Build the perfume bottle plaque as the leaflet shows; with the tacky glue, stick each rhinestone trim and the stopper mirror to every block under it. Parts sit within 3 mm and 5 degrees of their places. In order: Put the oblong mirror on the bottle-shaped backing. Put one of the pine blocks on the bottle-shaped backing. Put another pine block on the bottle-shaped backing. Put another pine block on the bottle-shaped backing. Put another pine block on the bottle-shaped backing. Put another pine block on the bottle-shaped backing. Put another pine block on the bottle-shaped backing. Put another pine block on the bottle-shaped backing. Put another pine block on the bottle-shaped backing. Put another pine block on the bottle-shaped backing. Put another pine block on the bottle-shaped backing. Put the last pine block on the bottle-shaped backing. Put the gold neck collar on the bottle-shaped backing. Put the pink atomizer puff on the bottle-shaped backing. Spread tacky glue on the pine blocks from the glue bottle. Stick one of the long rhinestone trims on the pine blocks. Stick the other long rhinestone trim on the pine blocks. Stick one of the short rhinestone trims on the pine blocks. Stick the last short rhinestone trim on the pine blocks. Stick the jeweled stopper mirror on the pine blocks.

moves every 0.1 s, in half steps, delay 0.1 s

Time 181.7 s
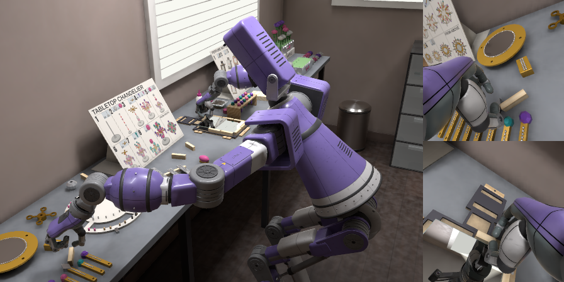C526 R489698720508599488414513549002t518534606i519557608m507544565r490543557e581639708 L400689471500600500598500519011t517471606i518435608m507456574r490460566e498644481

hold
Rt500502499i500498499
Rt499500500i500499500
Rt500499500i500501500
Rt500498500i500502500
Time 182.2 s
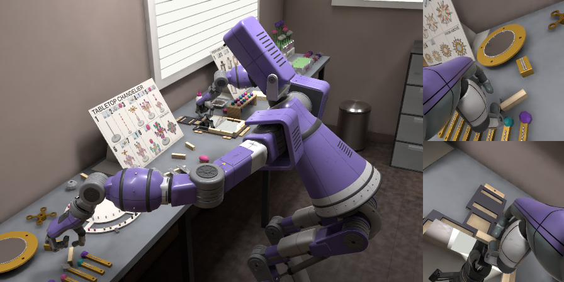C526 R489698720508599488414513549002t518534606i519557608m507544565r490543557e581639708 L400689471500600500598500519011t517471606i518435608m507456574r490460566e498644481

Rt501497500i500503500
Rt500494500i499507500m500499504r500499503
Rt500497500m500500506r500499505
Rm500500506r500499505
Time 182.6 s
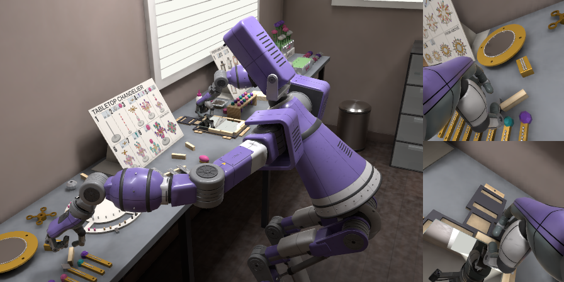C526 R489698720508599488414513549009t518529606i518562608m507544567r490542559e581639708 L400689471500600500598500519011t517471606i518435608m507456574r490460566e498644481

Rm500500505r500499505
Rm500500504r500499504
R503492501
R503478501501498502500
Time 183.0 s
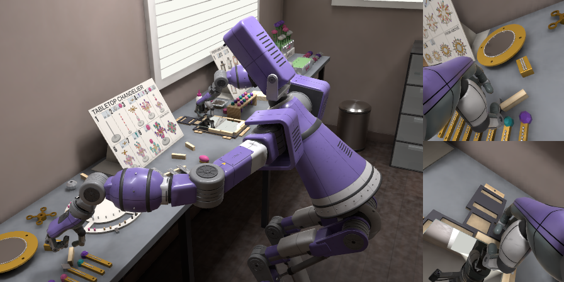C526 R489698719508599488414513549010t518529606i518565608m507544573r490541565e581639708 L400689471500600500598500519011t517471606i518435608m507456574r490460566e498644481

R513468505507496505500
R530464507518492514500
R532470507520492515500
R515486504511496508500
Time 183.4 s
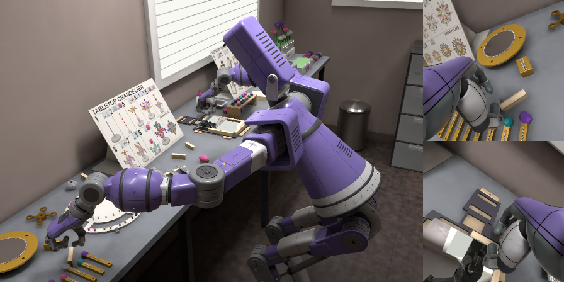C526 R493691721502600497411503546010t518529606i518565608m507544574r490541566e590639708 L400689471500600500598500519011t517471606i518435608m507456574r490460566e498644481

hold
hold
hold
R502500499
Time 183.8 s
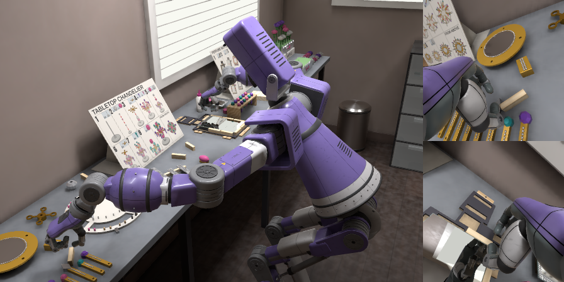C526 R494691721500600500411500545010t518529606i518565608m507544574r490541566e591639708 L400689471500600500598500519011t517471606i518435608m507456574r490460566e498644481

L499502503
L493518512500498500500
L489536523500494500500
L489540523500494500500
